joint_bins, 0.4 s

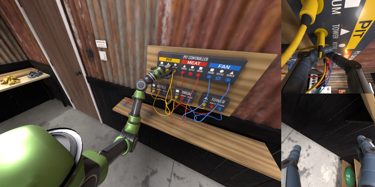R joints 6 -40 132 18 -63 27, 382 -245 738, 85 -24 -47, 23 -63 74, 126, tips 0 -75 146, 12 74 147, -12 74 147. L joints 6 39 107 80 -38 124, 742 129 1287, 82 -57 -5, -6 -17 98, 0, tips 0 3 142, 12 1 142, -12 -15 149. Torso joints 491. Base. Head 27 34. Camera 108 41 1515, 73 38 -56, 46 -89 0

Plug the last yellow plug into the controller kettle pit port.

128 128 128 128 128 128 255 128 128 128 128 128 128 128 128 128 127 129 126 129 128 127 0 128 128 128 128 128 128 128 128 128 128 128 128 128 128 128
